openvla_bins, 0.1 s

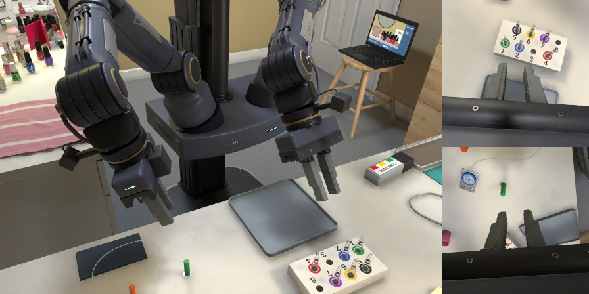R -90 103 595, 33 76 56, -8 -57 82, 22. L 187 77 649, 34 94 7, -81 32 -49, 22. Camera 558, 1 -82 -57

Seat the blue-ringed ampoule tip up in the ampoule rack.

128 128 128 128 128 128 51 128 123 127 128 127 128 51
